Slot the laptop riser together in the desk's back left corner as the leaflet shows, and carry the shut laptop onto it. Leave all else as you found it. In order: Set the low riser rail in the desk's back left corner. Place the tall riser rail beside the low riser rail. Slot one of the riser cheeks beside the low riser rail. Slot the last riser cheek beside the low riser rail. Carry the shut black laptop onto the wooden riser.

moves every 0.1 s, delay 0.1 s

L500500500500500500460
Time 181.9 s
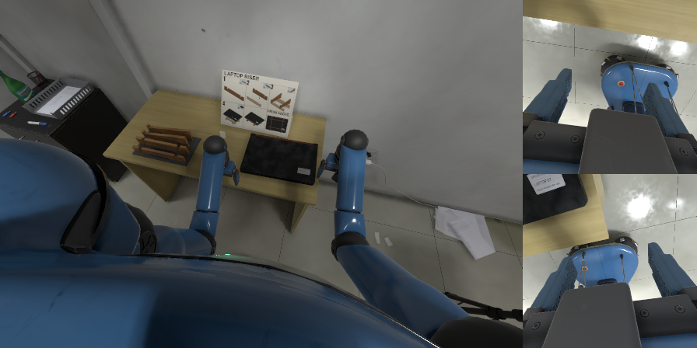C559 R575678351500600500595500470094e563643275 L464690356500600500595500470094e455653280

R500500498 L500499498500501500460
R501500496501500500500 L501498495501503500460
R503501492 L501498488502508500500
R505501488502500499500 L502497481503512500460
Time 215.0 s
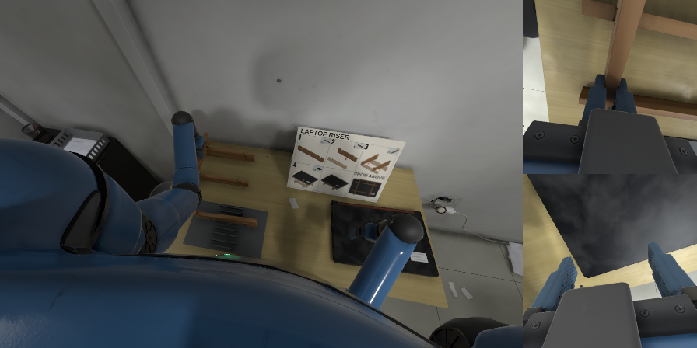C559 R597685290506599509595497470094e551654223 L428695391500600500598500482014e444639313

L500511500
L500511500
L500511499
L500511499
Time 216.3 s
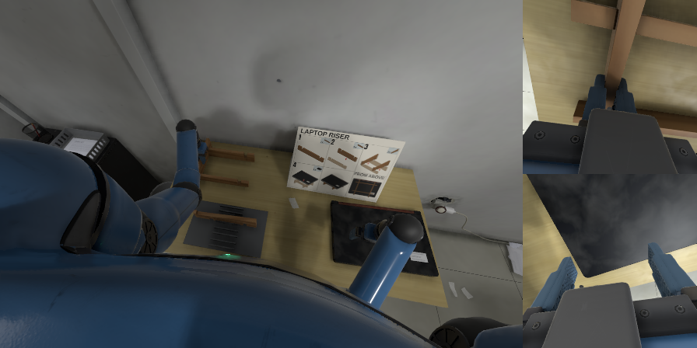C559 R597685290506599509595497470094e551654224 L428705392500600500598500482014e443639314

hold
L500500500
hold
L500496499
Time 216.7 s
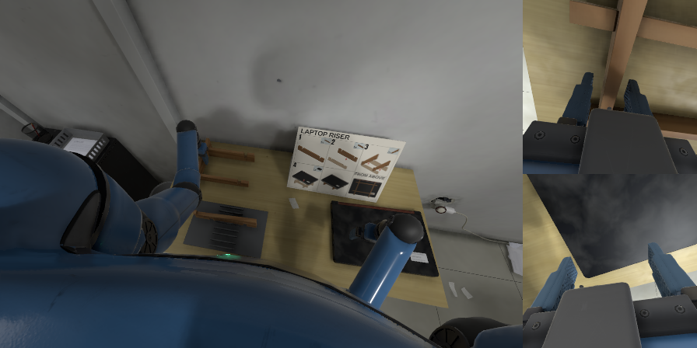C559 R597685290506599509595496470094e551654223 L428706391500600500598500482042e444639313

L500490499
L500481500
L500470501
L502464497501502500500
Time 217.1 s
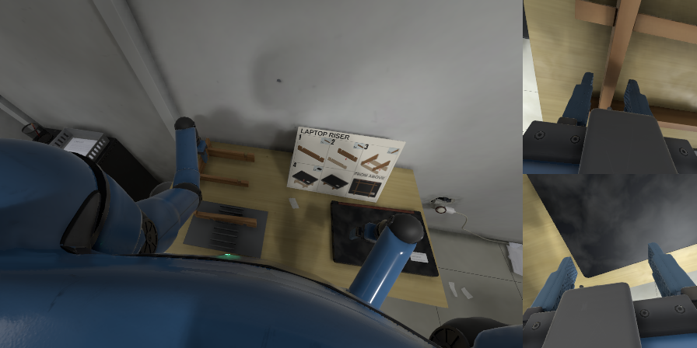C559 R597685290506599509595497470094e551654223 L428700391500600500598500482042e444639313

L505463491501505501500
L510470484501510501500
L514481477502514500500
L517492472502517500500
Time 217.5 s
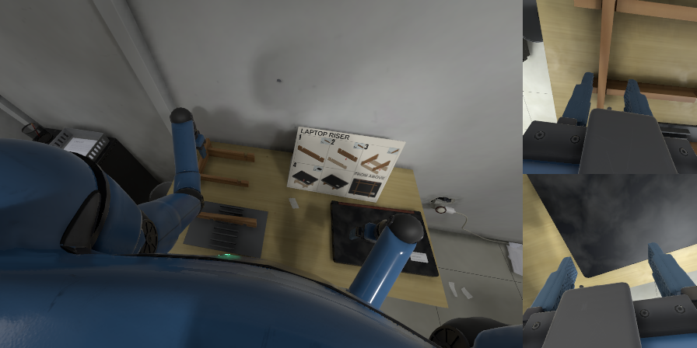C559 R597685290506599509595497470094e551654223 L431686386499600503596501472042e445642309

L518498470502518501500
L518501470503518501500
L518501470502517501500
L519501471502517501500
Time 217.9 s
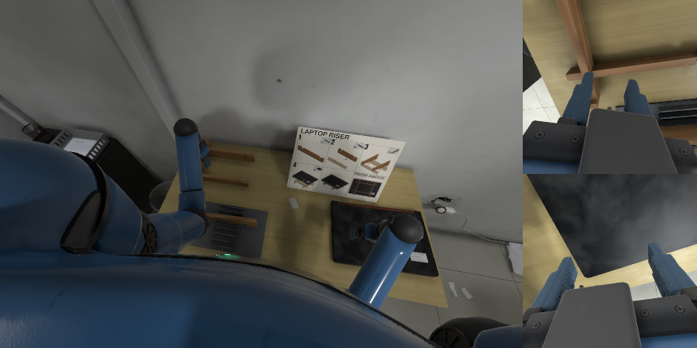C559 R597685290506599509595496470094e551654223 L438685373499600507585504447042e449649295

L518501471502518501500
L518501470501518501500
L518500470501518501500
L518500470501518501500
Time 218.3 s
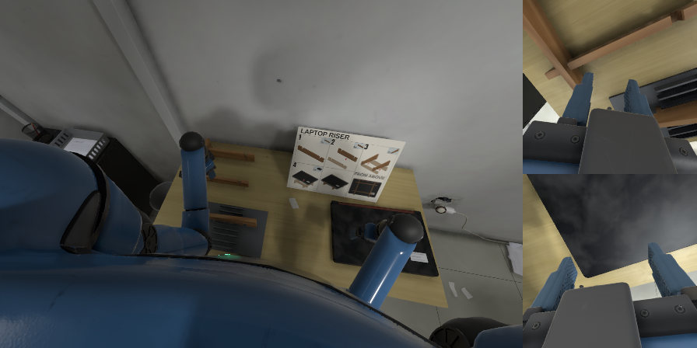C559 R597685290506599509595496470094e551654223 L446685360500599510568508427042e452653281

L518501470500518501500
L518501470500517501500
L518500470500517501500
L518500470500518502500
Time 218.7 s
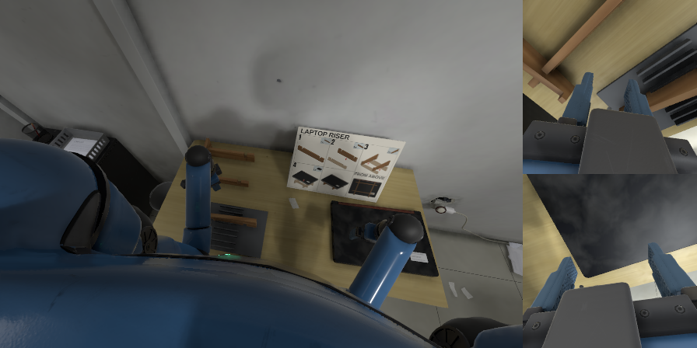C559 R597685290506599509595497470094e551654223 L454685347501599511545510411042e454654267

L518501469499518502500
L518501469499518501500
L518500470499518501500
L518500470498517501500
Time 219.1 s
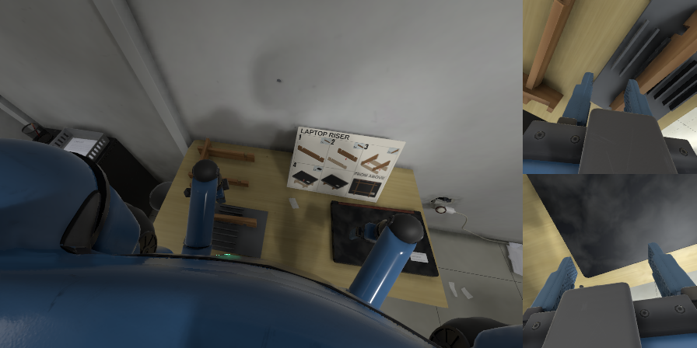C559 R597685290506599509595497470094e551654223 L462685333501599510519510402042e453654254

L518501469498517501500
L517501471498517501500
L515500474498515501500
L512500479499512501500
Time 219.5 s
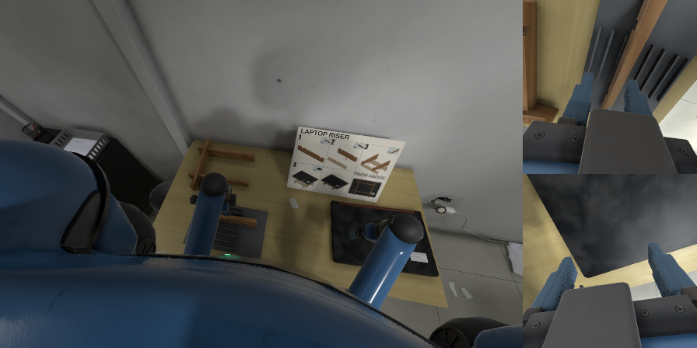C559 R597685290506599509595497470094e551654223 L471685319501600507490507401042e447652243

L508501486499508500500
L505500493499505500500
L502500497
hold
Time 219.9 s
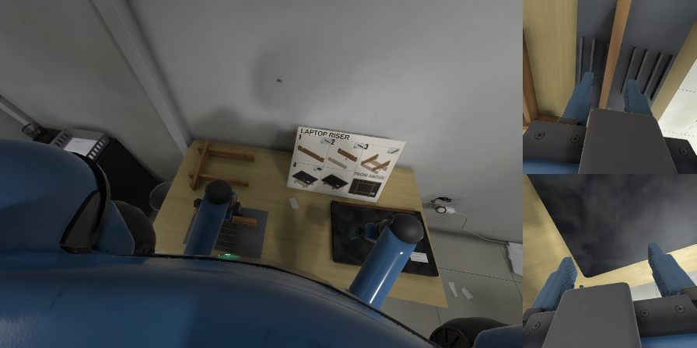C559 R597685290506599509595497470094e551654223 L473685315501600506482507402042e445651240

hold
L496505501
L491511503498500500500
L487519504496500500500
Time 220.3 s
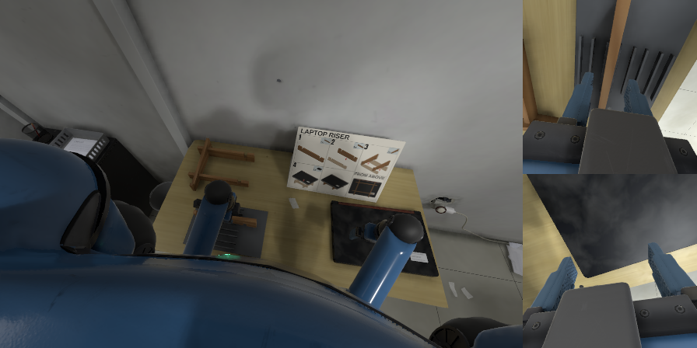C559 R597685290506599509595497470094e551654223 L472687315501600506482506402042e445651240

L486526505496500501500
L489528503497500501500
L493525502498500501500
L496519500
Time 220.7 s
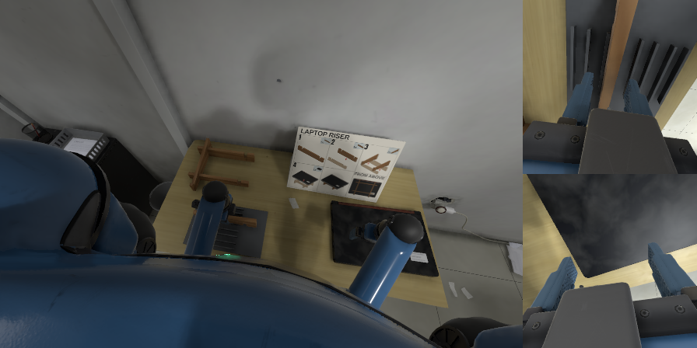C559 R597685290506599509595497470094e551654223 L467698317500600500482500402042e448651240

L499513500
L500507500
hold
hold
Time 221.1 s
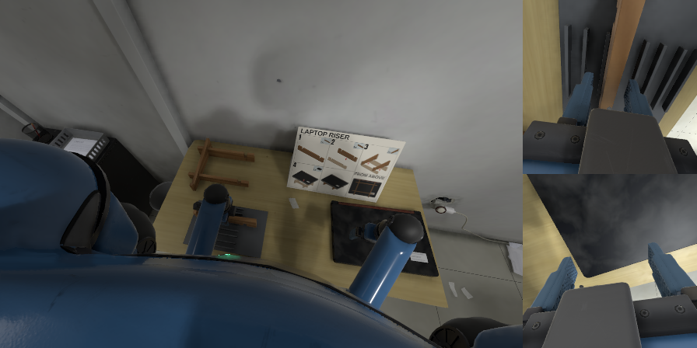C559 R597685290506599509595497470094e551654223 L466703317500600500482500402042e448651240

L500500499500500500460
L500500499500500500460
L500499500500500500460
L500499500500500500463
hold
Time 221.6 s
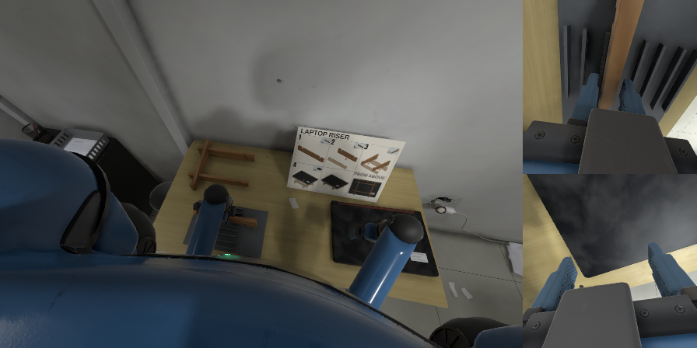C559 R597685290506599509595497470094e551654223 L466703317500600500482500402023e448651239

L500500500
hold
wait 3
L500494500
L500487500
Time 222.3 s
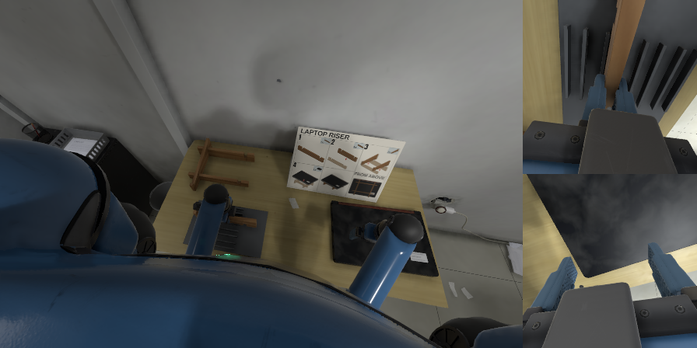C559 R597685290506599509595497470094e551654223 L466703317500600500482499402014e448651240

L500479501501500499500
L500472501503500499500
L500465501506500499500
L501461503508499499500
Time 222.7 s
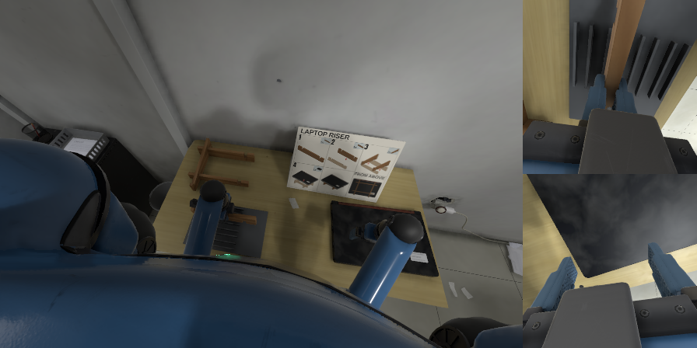C559 R597685290506599509595497470094e551654223 L466693317501600503482503402014e448651239

L502466510508495498500
L503475517507490498500
L504486522504486498500
L505494526503483497500
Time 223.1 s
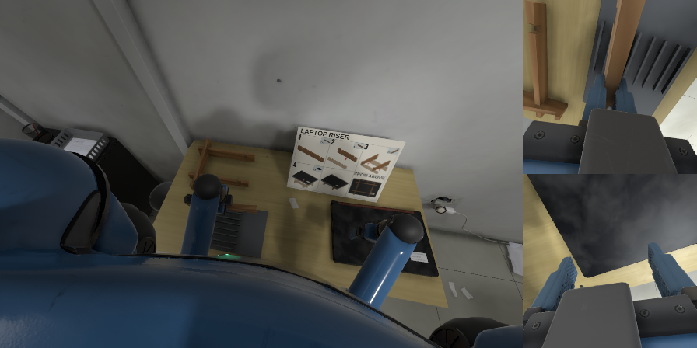C559 R597685290506599509595497470094e551654223 L467680323502599514493515401014e449652241

L505499527502482497500
L505500526502482498500
L505499525501483498500
L505499525501483497500
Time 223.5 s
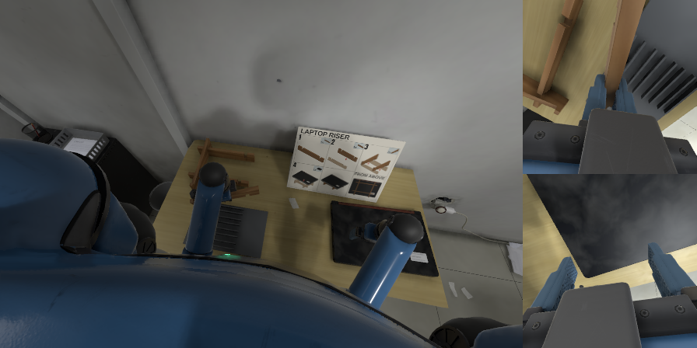C559 R597685290506599509595497470094e551654223 L469679334502598518520517403014e451654251

L505499526501482497500
L505499526501482497500
L505499526500483497500
L505499525500483497500
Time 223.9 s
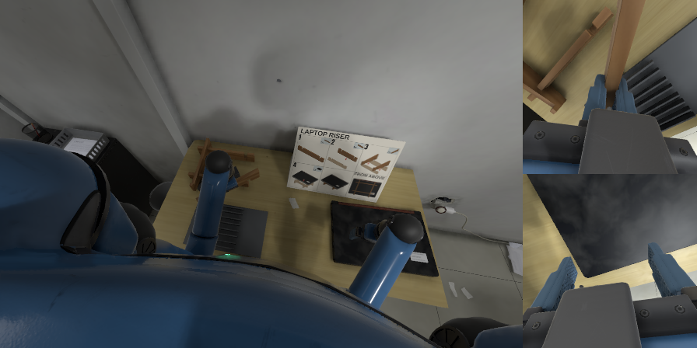C559 R597685290506599509595497470094e551654223 L472679345501598519546516413014e453654262

L505499525500482497500
L505499525499482497500
L505499525499483497500
L505499525499483497500
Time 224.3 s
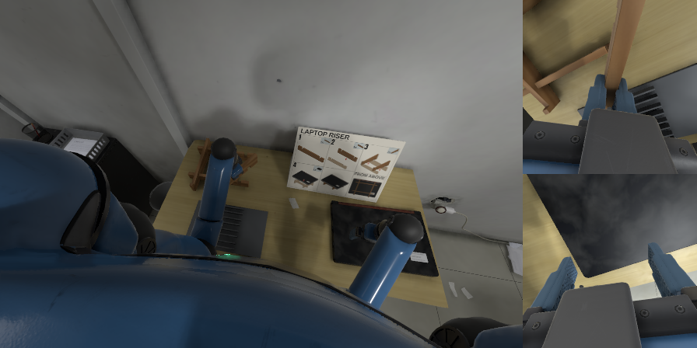C559 R597685290506599509595497470094e551654223 L474679357500598517569512428014e456654274

L505499525498483497500
L505499524497483497500
L505499524497482498500
L505500524497483498500
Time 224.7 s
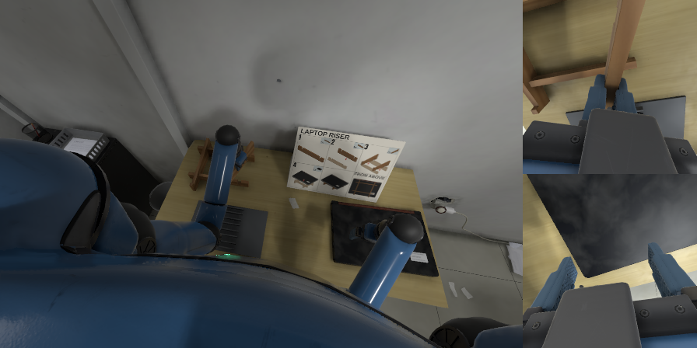C559 R597685290506599509595497470094e551654223 L476679368500599514586507449014e459651286

L505501524496483498500
L505504523495483498500
L505510520495485498500
L503516516494488499500
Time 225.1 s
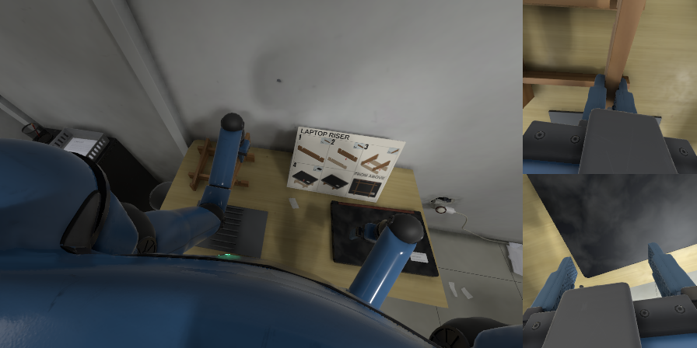C559 R597685290506599509595497470094e551654223 L479681378500600507596502472014e462647299

L501516509495493500500
L501512503497497500500
L500507500498499500500
hold
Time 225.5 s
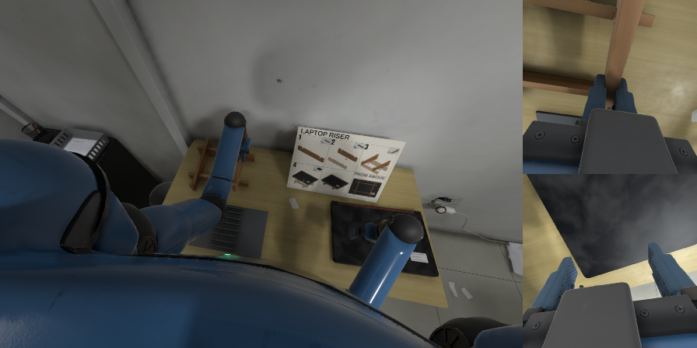C559 R597685290506599509595496470094e551654223 L479688381500600500598500482014e463644305

hold
hold
L501503499
L501507499501500500500
L501510499
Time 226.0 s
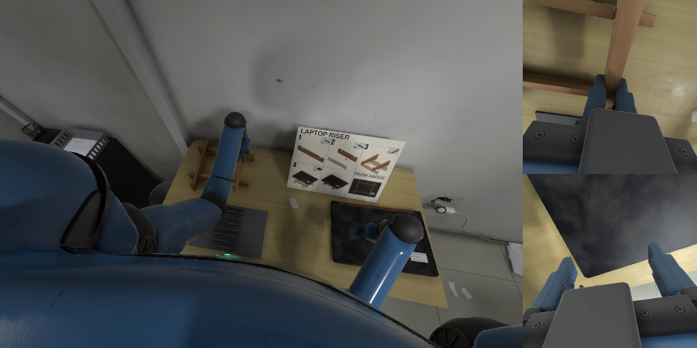C559 R597685290506599509595497470094e551654223 L479688382500600499598500482014e463644305

L501511499
L500512499
L500512500
L500511500
